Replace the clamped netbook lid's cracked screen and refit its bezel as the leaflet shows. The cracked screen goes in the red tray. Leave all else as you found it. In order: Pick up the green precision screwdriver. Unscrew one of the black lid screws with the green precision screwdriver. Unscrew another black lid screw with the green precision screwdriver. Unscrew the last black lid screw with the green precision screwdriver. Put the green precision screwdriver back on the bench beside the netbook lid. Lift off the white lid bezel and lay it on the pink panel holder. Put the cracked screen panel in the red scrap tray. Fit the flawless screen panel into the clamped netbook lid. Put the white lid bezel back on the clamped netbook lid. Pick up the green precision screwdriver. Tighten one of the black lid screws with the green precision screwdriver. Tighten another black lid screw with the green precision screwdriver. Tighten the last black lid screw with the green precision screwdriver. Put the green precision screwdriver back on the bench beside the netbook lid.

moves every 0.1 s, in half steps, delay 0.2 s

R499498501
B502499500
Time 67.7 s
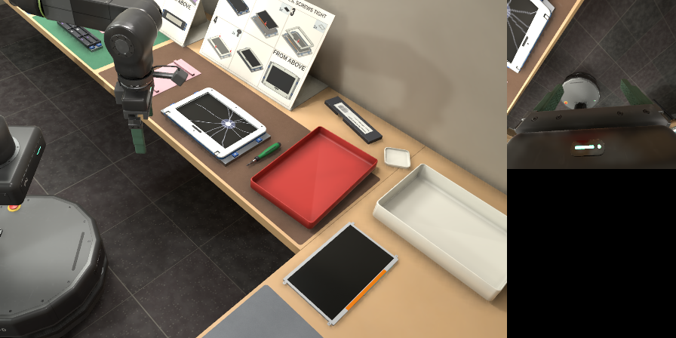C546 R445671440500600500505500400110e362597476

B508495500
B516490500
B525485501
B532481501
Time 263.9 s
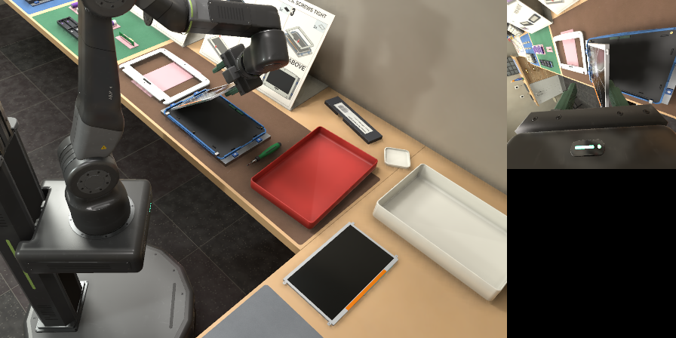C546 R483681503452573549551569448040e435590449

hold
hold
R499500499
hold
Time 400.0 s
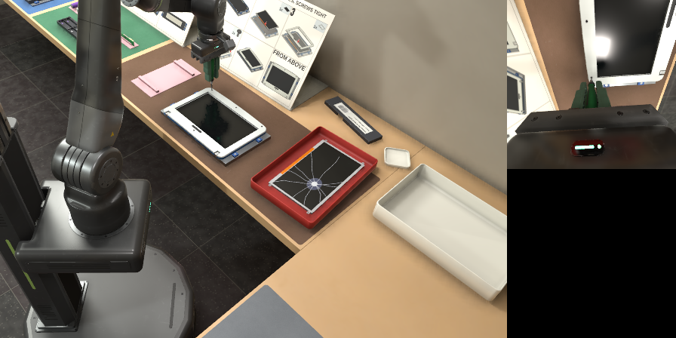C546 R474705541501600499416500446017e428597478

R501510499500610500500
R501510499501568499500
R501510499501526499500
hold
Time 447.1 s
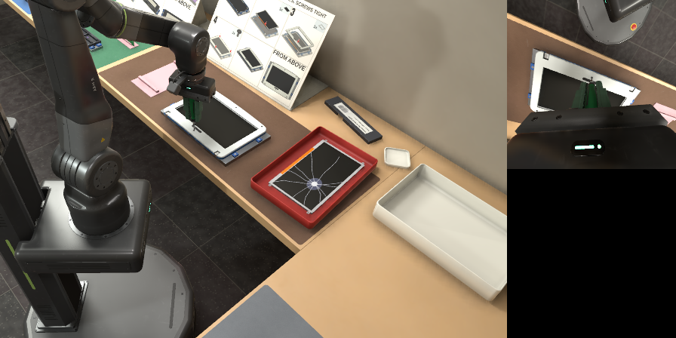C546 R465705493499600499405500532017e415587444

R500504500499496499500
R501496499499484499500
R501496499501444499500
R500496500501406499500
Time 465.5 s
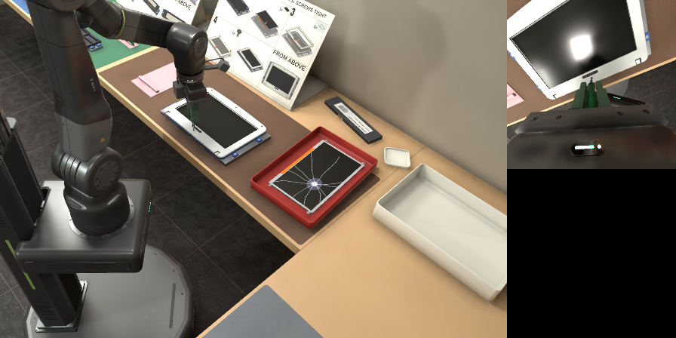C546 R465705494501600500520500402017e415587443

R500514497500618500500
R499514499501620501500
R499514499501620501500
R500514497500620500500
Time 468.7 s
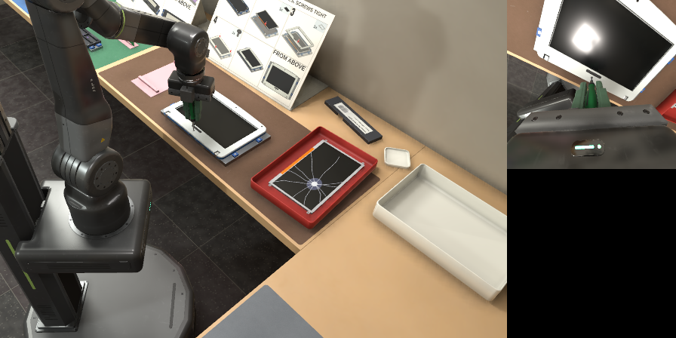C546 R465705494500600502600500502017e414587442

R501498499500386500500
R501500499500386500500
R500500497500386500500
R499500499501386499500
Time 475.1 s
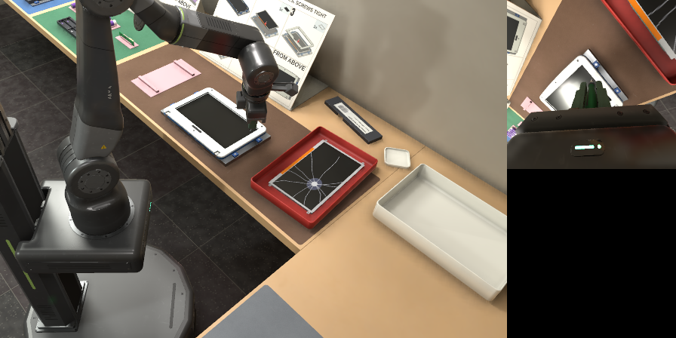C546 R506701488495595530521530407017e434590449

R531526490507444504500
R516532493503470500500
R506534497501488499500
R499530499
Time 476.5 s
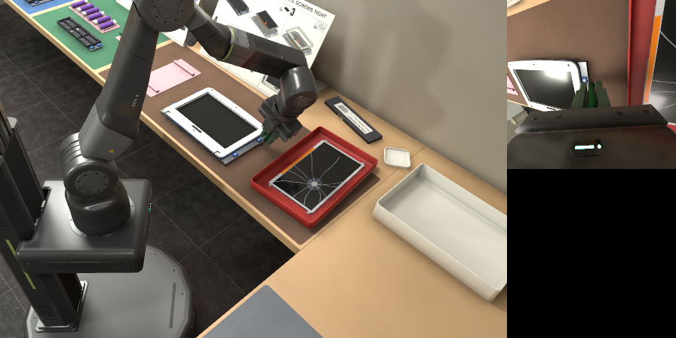C546 R515712486475593528565538434019e458600456

hold
hold
hold
hold
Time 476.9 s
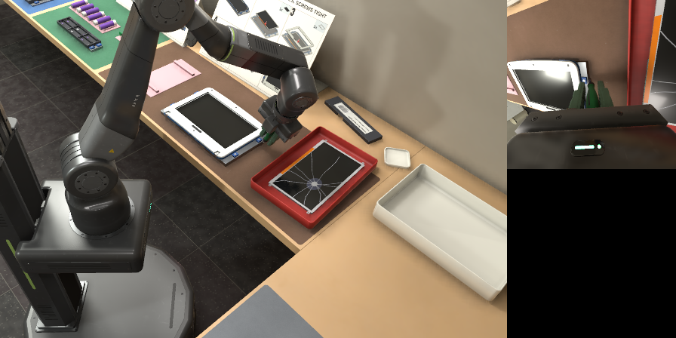C546 R515713486475593528565538434023e458600456

hold
hold
R497498500
hold
R497498500
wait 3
R500492497
R502484496
R503476492
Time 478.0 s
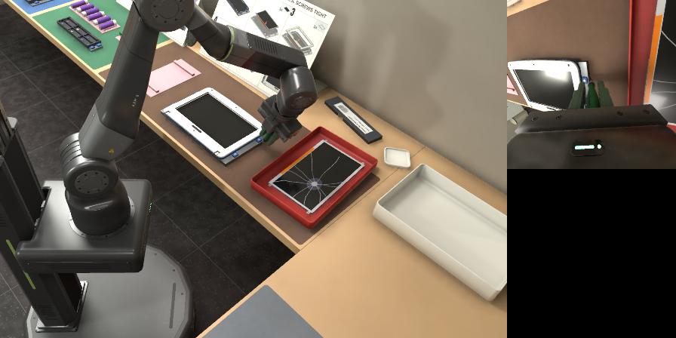C546 R515712486475593528565538434023e458600456

R505468490
R507464490
R507466490
R504474493
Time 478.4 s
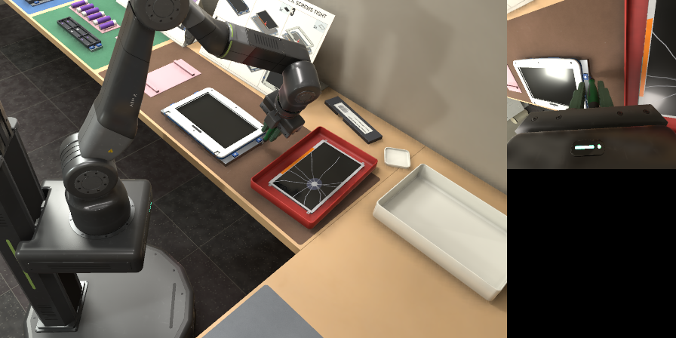C546 R517706484475593528565538434023e456598454

R502482496
hold
R499496499
hold
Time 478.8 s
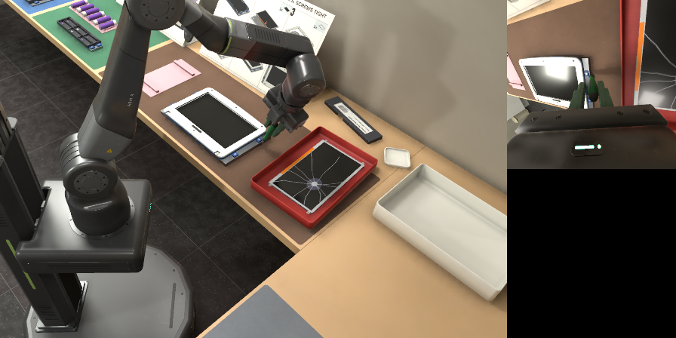C546 R518702483475593528565538434023e454598453

hold
R499498499500500500497
R499500499500500500496
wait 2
R497498500500500500497
hold
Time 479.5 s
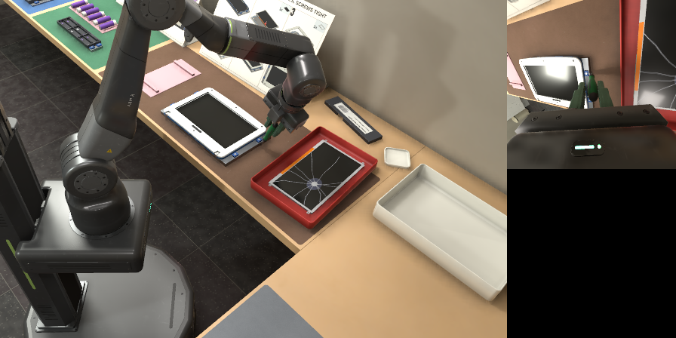C546 R518702483475593528565538434019e455598453

hold
hold
R500490497
R503482494500500500496
R500476489494500500509
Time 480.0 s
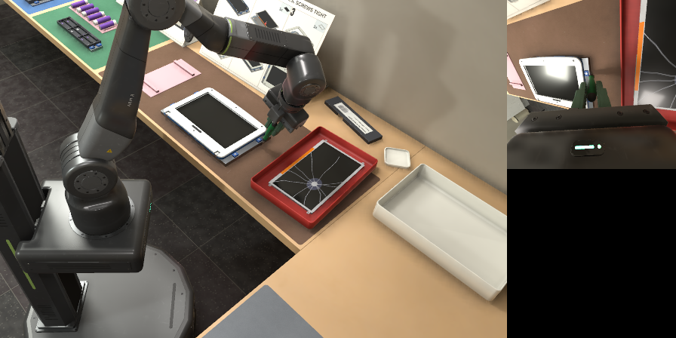C546 R518702483475593528565538434017e454598453

R496474484484498501500
R486480480469496502500
R475492477457494504500
R468500475450492506500
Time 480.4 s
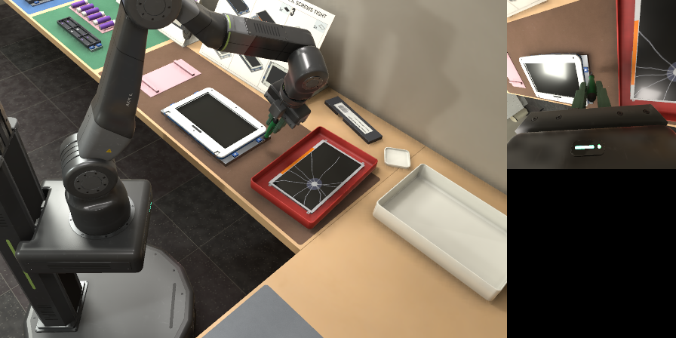C546 R518697480474595520565532431017e452597454

R468504475449494504500
R474510481457494504500
R479516487467496503500
R493524496484498498500
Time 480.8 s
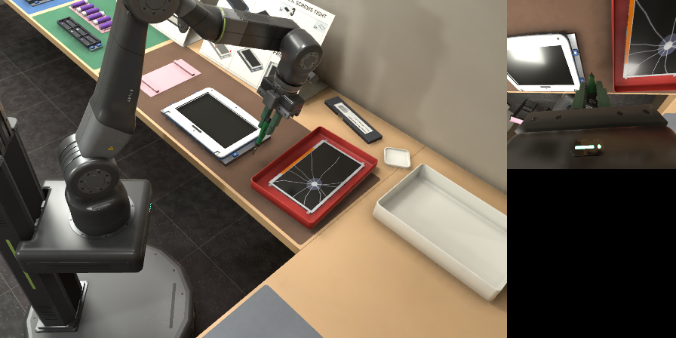C546 R512697475471594483568508427017e452598460

R504532504500498494500
R515536516512500486500
R525538526520500478500
R529542528525500474500
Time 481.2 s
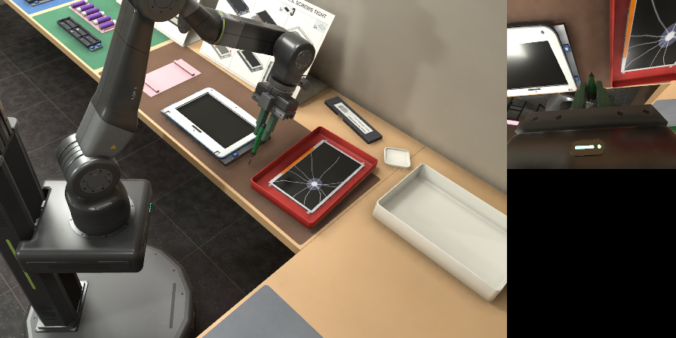C546 R511703475473593475569500428018e453599463

R528544526526500472500
R523544522525500474500
R518542516520500478500
R511536512513500488500
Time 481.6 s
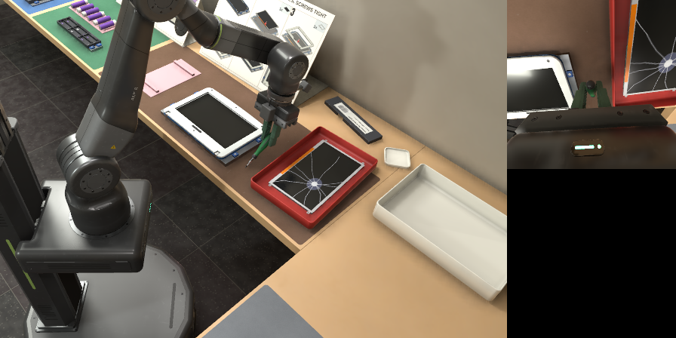C546 R518713481491599492569500428018e453599462

R505528506507500493500
R503518503
R500510500
hold
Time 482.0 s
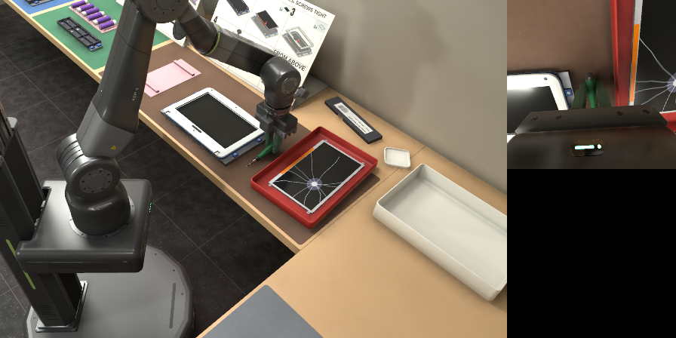C546 R520720484500600500569500428018e454600463

hold
R499500499500500500514
hold
hold
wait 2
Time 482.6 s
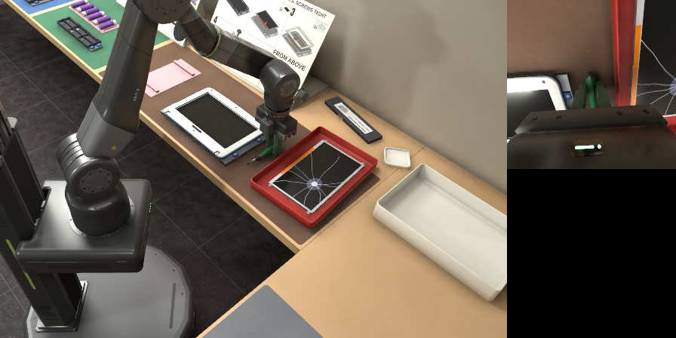C546 R520722484500600500569500428017e455600463

hold
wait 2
R499494499
R499486499
R496474498
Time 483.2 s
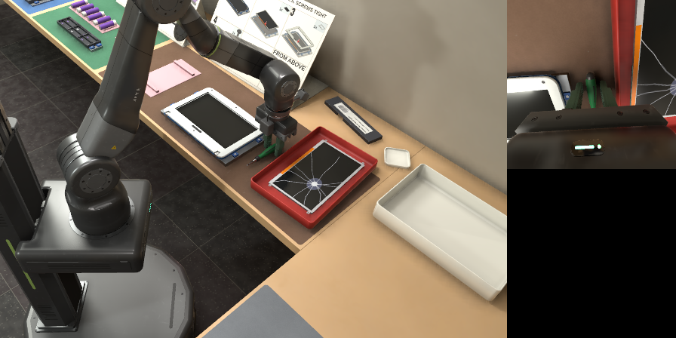C546 R520722484500600500569500428032e455600463

R493464498
R487448498
R477436499
R465428500
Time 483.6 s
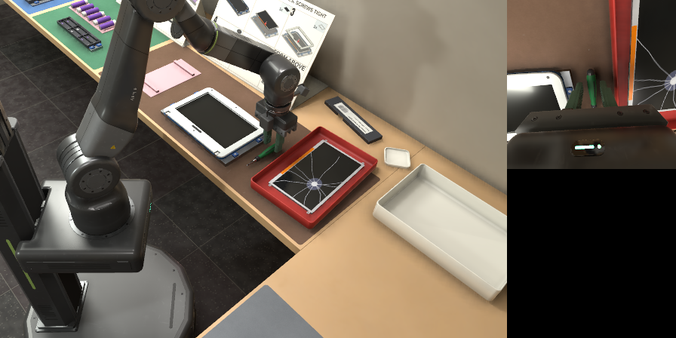C546 R520717484500600500569500428032e452598462

R456426500
R455432499
R459444497
R470460498
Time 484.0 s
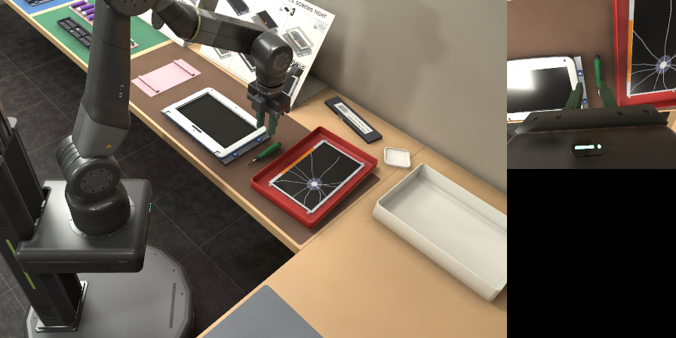C546 R512700484501600500569500428032e437592454

R483476500
R492488500
hold
hold
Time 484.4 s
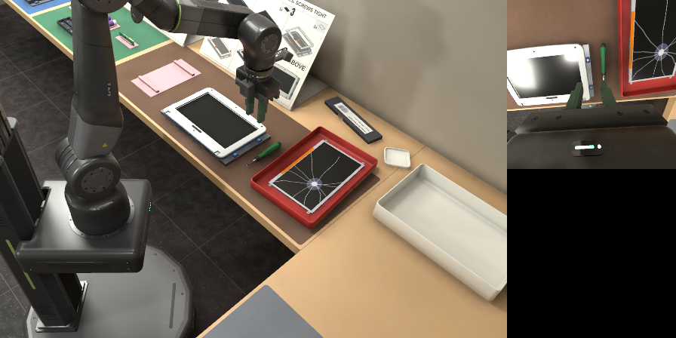C546 R506692484500600500569500428032e431590451

hold
hold
hold
hold
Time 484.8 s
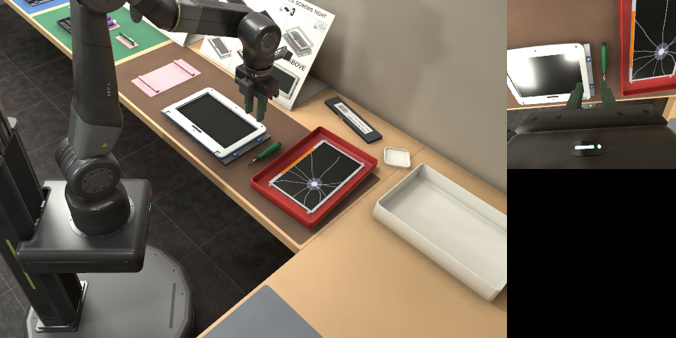C546 R506692484500600500569500428032e431590451

hold
hold
hold
hold
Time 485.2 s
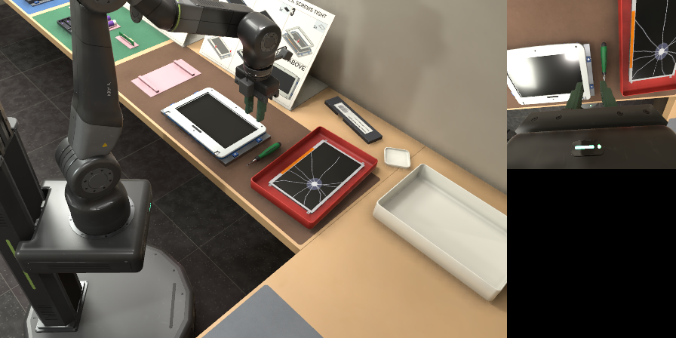C546 R506692484500600500569500428032e431590451

done
